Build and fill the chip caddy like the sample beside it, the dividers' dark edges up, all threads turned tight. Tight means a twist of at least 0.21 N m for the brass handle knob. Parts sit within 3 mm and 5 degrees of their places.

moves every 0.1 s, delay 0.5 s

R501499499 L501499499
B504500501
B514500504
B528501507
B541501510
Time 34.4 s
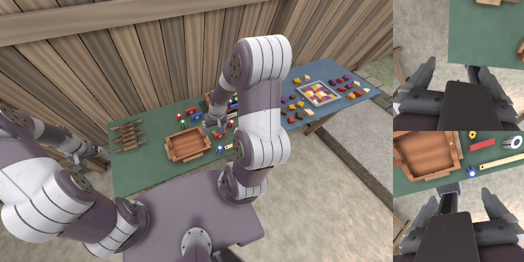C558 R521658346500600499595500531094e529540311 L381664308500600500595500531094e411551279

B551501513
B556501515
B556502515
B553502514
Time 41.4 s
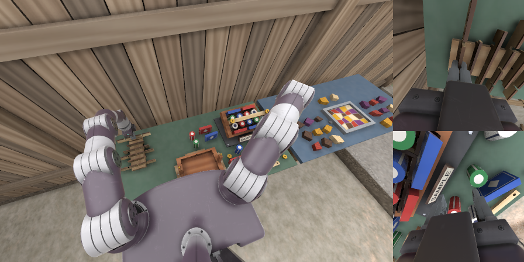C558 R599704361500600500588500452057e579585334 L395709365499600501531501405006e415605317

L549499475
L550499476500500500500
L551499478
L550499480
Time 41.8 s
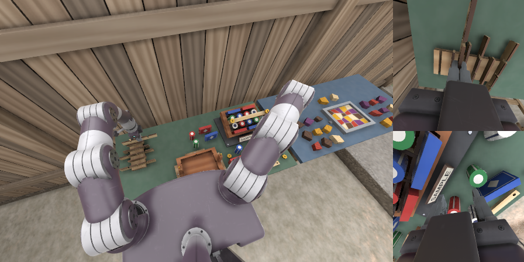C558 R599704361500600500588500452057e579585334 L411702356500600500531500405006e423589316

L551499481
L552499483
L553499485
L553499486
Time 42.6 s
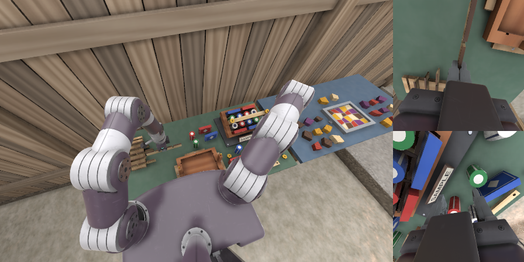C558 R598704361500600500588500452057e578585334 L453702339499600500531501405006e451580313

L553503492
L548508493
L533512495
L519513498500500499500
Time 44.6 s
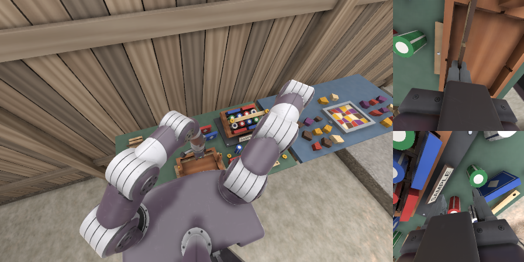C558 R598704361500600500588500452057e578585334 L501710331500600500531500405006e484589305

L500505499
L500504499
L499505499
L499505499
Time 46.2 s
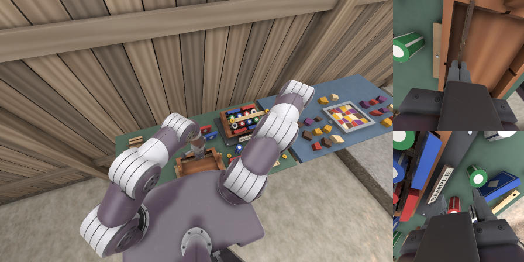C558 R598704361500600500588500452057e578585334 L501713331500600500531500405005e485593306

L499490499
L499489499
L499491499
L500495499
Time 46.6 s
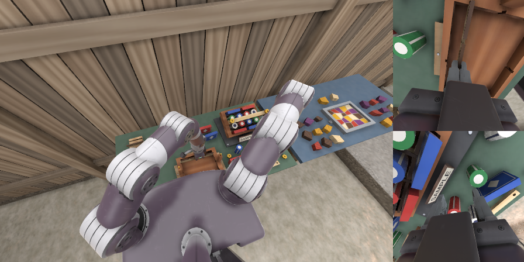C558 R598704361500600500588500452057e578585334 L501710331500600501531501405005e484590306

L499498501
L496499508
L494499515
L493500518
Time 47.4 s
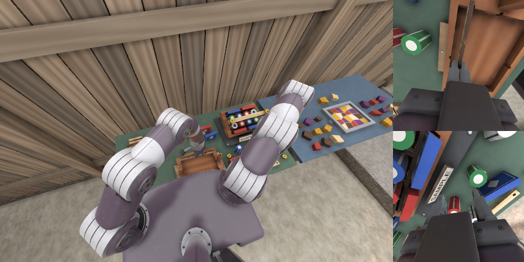C558 R598704361500600500588500452057e578585334 L500705333500600500531500405005e483586305

hold
L500501499
L499503499
L499504499
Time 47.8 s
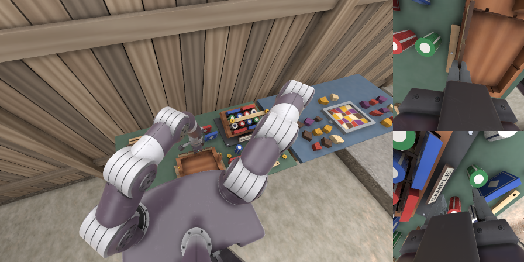C558 R598704361500600500588500452057e578585334 L499706338500600500531500405005e481588308

L499504499
L499504499500500500500
L500504499
L499504498
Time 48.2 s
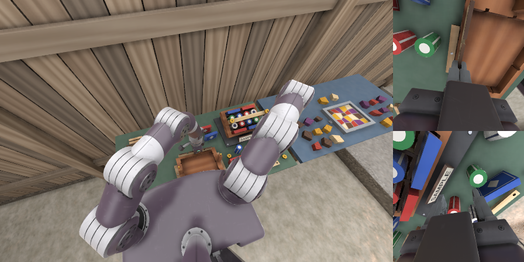C558 R598704361500600500588500452057e578585334 L499706338500600500531501405005e481588308

L499505498
L499505498
L499504499500501501510
L500502499
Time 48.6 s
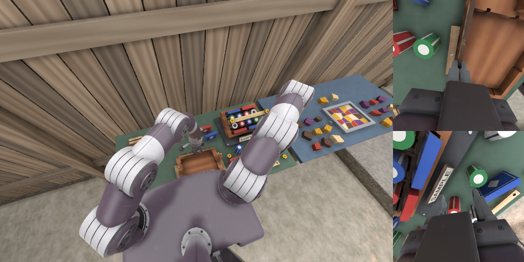C558 R598704361500600500588500452057e578585334 L499708339501600501531500405005e481590308

L500501499500500500500
hold
hold
hold
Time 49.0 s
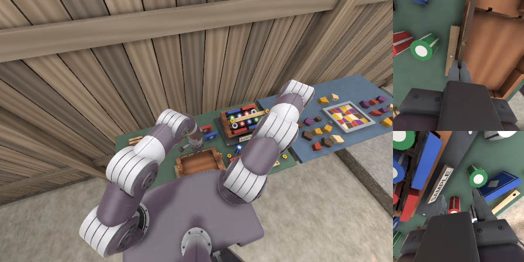C558 R598704361500600500588500452057e578585334 L499710338501600501531500405006e481591309

hold
L499499499500500500484
hold
hold
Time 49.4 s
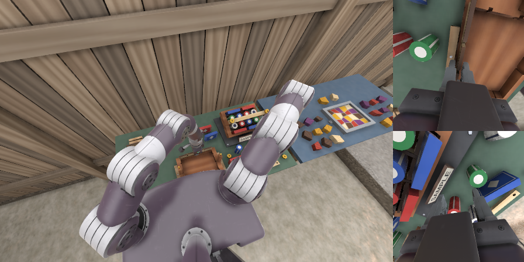C558 R598704361500600500588500452057e578585334 L499710338500600501531500405016e481592309

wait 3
L500495499
L500492497
L502493491
L504497484
L505498480
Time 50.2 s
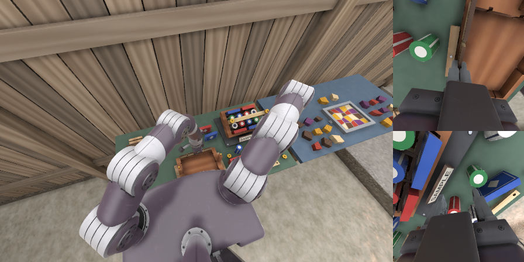C558 R598704361500600500588500452057e578585334 L499710338500600501531500405006e481592309

L505498481
L503499488
hold
hold
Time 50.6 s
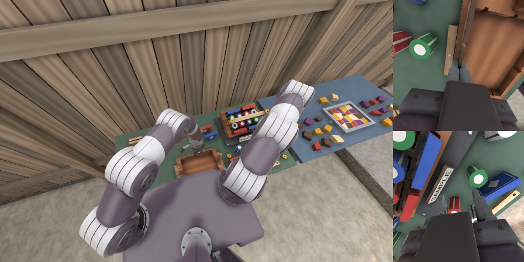C558 R598704361500600500588500452057e578585334 L499709336500600501531500405006e481590308

L499499499
hold
L499501499
L499503499
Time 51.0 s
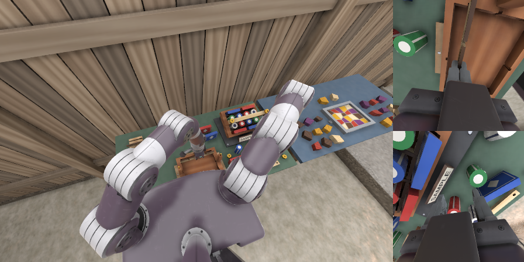C558 R598704361500600500588500452057e578585334 L501708331500600501531501405006e484588305

L499503499
L499503499
L500502499
L500502499
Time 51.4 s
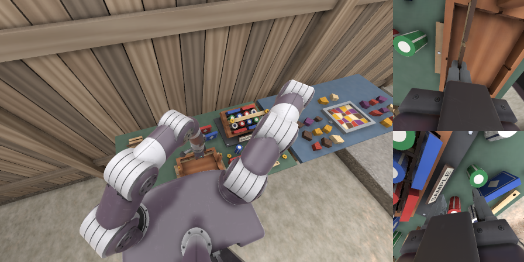C558 R598704361500600500588500452057e578585334 L501708330500600500531500405006e484588305

L500503499
L499504499
L499505499
L499505499
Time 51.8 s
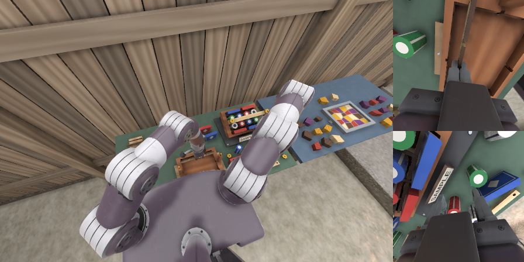C558 R598704361500600500588500452057e578585334 L501710331500600500531500405006e484589306

L499505499
L500504499
L500505499
L500505500
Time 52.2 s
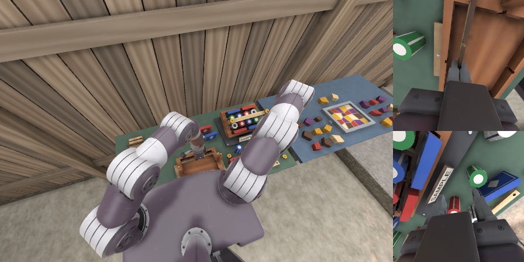C558 R598704361500600500588500452057e578585334 L501712331500600500531500405006e484591306

L499505500
L499504499
L499505499
L500505500500500500510
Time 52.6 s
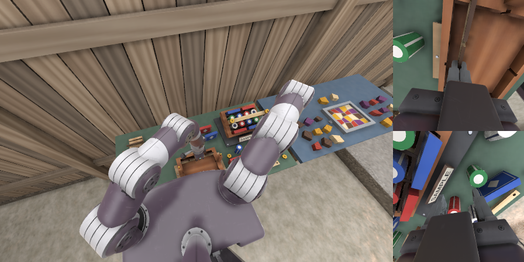C558 R598704361500600500588500452057e578585334 L501714331500600500531500405006e485593306

hold
hold
L499500498
hold
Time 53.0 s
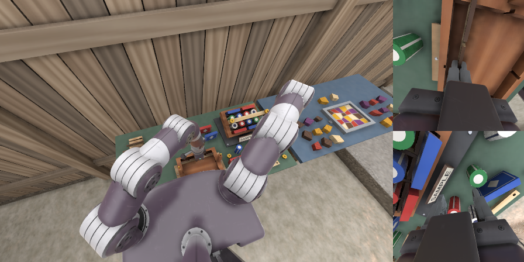C558 R598704361500600500588500452057e578585334 L501717331500600500531500405006e485595307

hold
hold
L499491499
L499482499
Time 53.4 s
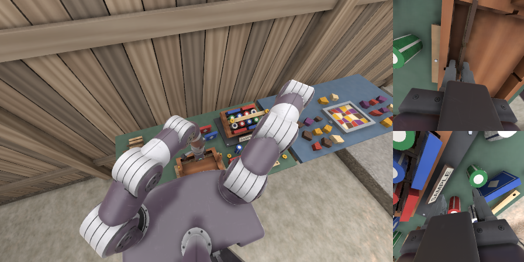C558 R598704361500600500588500452057e578585334 L501718331500600500531500405016e485597307

L497471499
L493465499499500501505
L480471500
L466483501500500500506
L454493503
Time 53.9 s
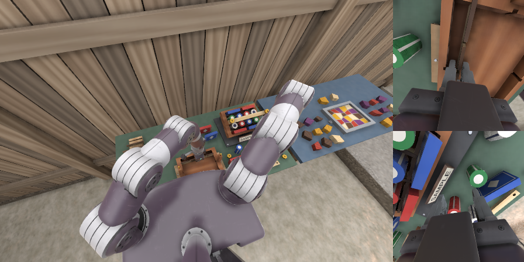C558 R598704361500600500588500452057e578585334 L501717331500600500531500405016e485596307

L448497504
L445499504
L445500503
L445500503
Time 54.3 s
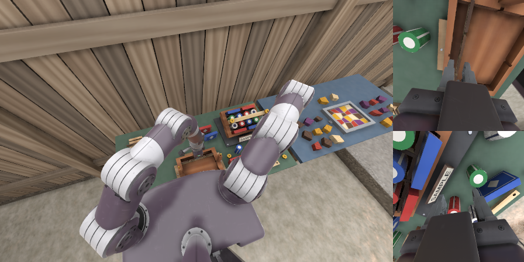C558 R598704361500600500588500452057e578585334 L498705331500600500531500405021e481585306

L445501503
L445501503
L445501503
L445501504
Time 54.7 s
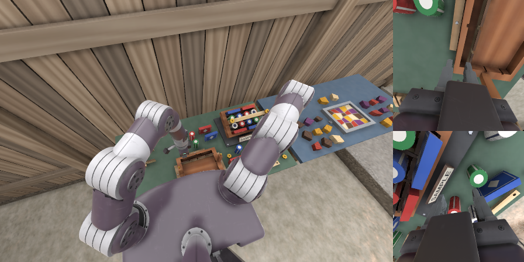C558 R598704361500600500588500452057e578585334 L478703333501600500531500405026e468581309

L445501504
L445501504
L444501503
L444501504
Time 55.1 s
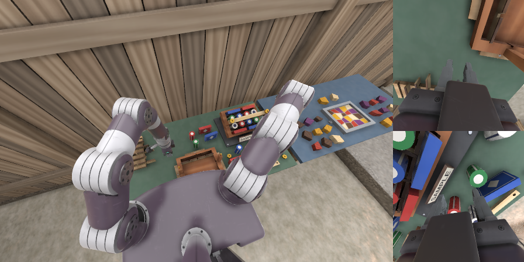C558 R598704361500600500588500452057e578585334 L455704335501600500531500405026e452580312

L445501504
L448506504
L454512503
L468516501
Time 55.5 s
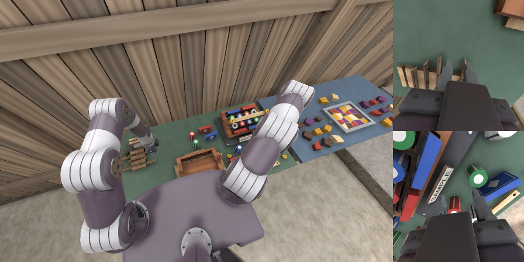C558 R598704361500600500588500452057e579585334 L433704337501600500531500405026e435582312

L483515500
L494510499
L498503499500500500500
hold
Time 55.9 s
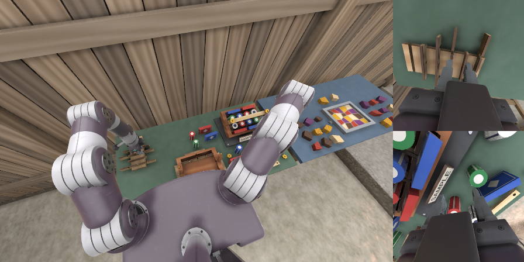C558 R598704361500600500588500452057e579585334 L411705339500600500531500405026e421585311

hold
L500504498
L499509498
L499516498
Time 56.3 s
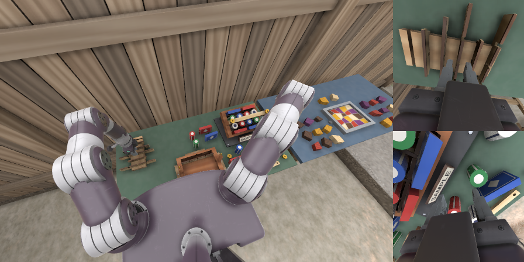C558 R599704361500600500588500452057e579585334 L402711339500600500531500405026e415591311

L499518499
L500514499
L500507499
L500503499
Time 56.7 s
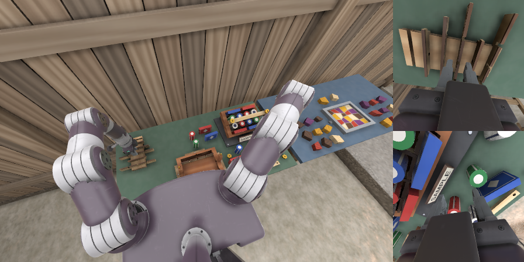C558 R599704361500600500588500452057e579585334 L402712339500600500531500405026e415592311

L500501499501500500500
hold
L499499499500500500474
hold
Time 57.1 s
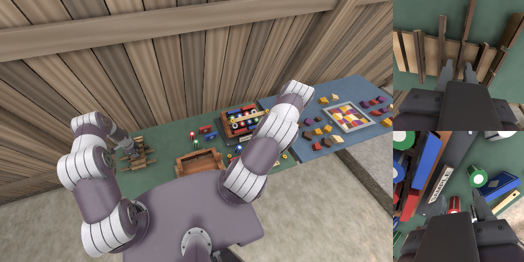C558 R599704361500600500588500452057e579585334 L402718339500600500531499405026e414598312

L499500499
hold
hold
hold
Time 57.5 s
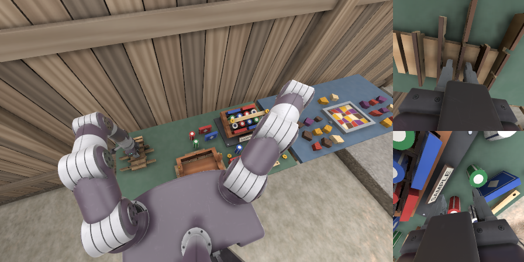C558 R599704361500600500588500452057e579585334 L402719339500600500531500405026e414599312

hold
L500492498
L500483498
L503471498
L509465498
L523468496
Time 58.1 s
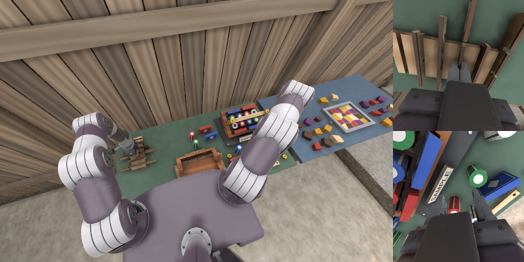C558 R598704361500600500588500452057e579585334 L402719339500600500531500405006e414599312

L537475493
L548485492
L552492491
L554497491
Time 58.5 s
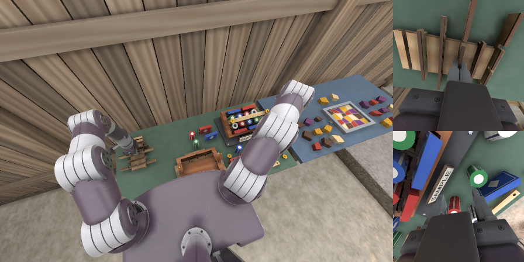C558 R599704361500600500588500452057e579585334 L403713339500600500531500405006e415593311

L554498491
L554498490
L554498490
L554499491
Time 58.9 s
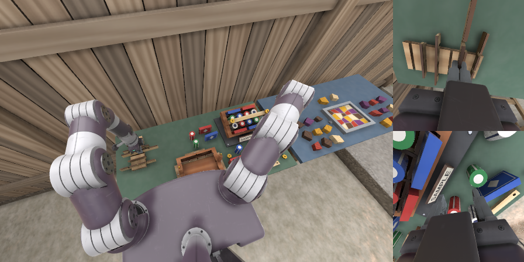C558 R599704361500600500588500452057e579585334 L416703337499600501531501405006e424581310

L554499491
L554499490
L554498490
L554498491500500500500
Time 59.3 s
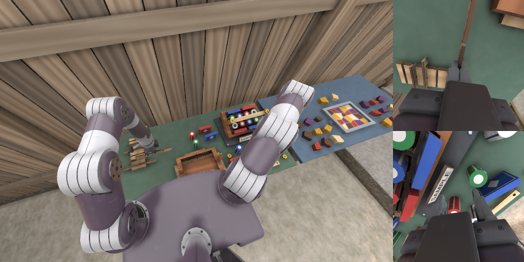C558 R598704361500600500588500452057e579585334 L438702334499600500531500405006e440578311

L555499491
L555499490
L554500491
L552506491
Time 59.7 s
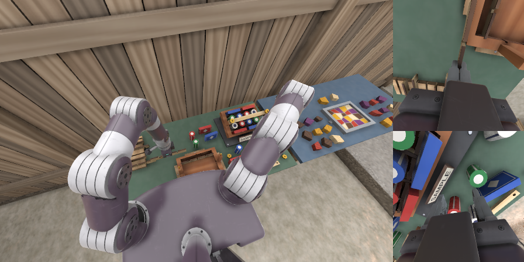C558 R598704361500600500588500452057e578585334 L461701330500600500531500405006e457578310

L546513492
L532516495
L517515497
L506510498
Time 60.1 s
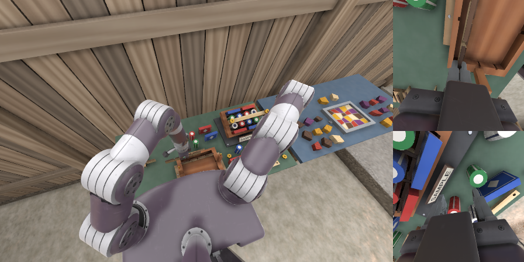C558 R598704361500600500588500452057e578585334 L483701327499600500531501405006e473578305

hold
hold
hold
hold
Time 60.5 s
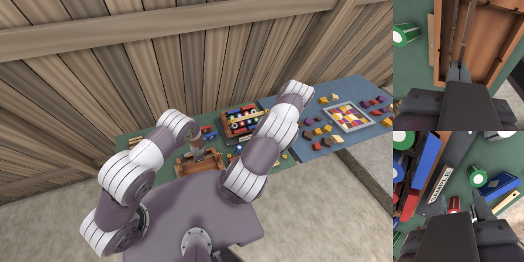C558 R598704361500600500588500452057e578585334 L501705325499600500531500405006e485584302

L501499497
L501499494
L501500493
L501500493
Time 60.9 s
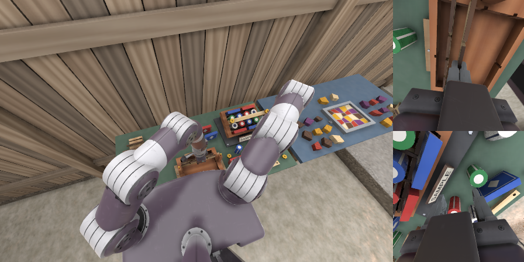C558 R598704361500600500588500452057e578585334 L503708324500600500531500405006e487586302

L501500493
L501499493
L501499493
L501499493
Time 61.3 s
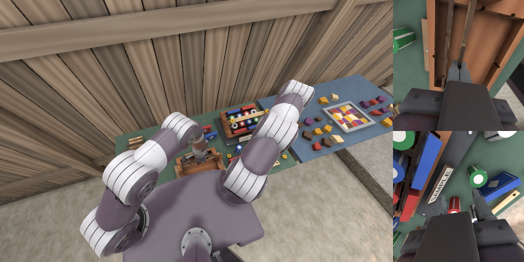C558 R598704361500600500588500452057e578585334 L503708323500600500531500405006e487586302

L502499494500500499500
L502499494
L501500495
L500500496
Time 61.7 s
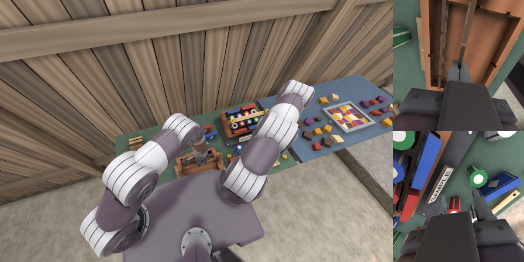C558 R598704361500600500588500452057e578585334 L504708321500600500531500405006e488586300

L500500497
L500500498
L499501499
L499502499
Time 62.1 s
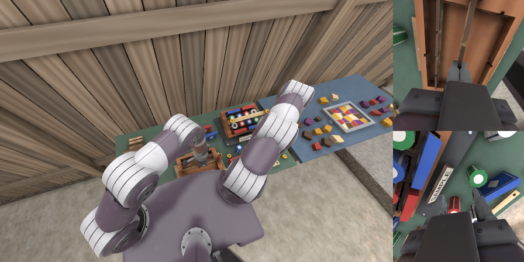C558 R598704361500600500588500452057e578585334 L505708319501600500531500405006e489586299

L499503499
L499503499
L499502499
L500502499
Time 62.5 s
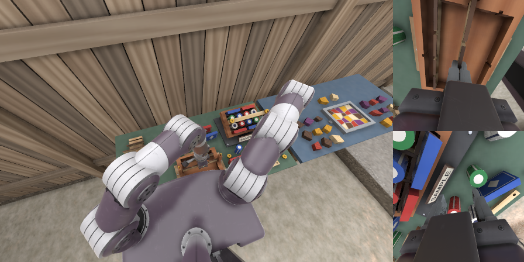C558 R598704361500600500588500452057e578585334 L505709318501600500531500405006e489586299

L500503498
L500504499
L499505499
L499505499
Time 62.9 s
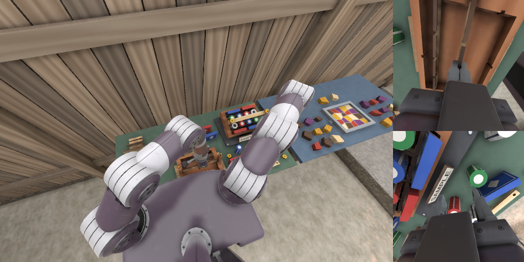C558 R598704361500600500588500452057e578585334 L505710318501600500531500405006e489587300

L499505499
L500504499
L500504499
L499505499
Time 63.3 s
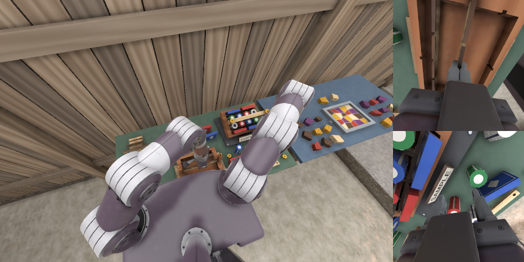C558 R598704361500600500588500452057e578585334 L505712318501600500531500405006e490589300

L499505500
L499505500
L500505500
L500505500501500500510
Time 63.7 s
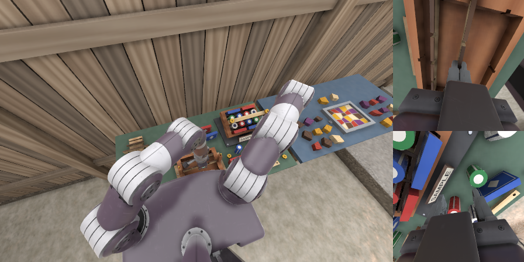C558 R598704361500600500588500452057e578585334 L505714318501600500531500405006e490591300

L500503500
hold
hold
hold
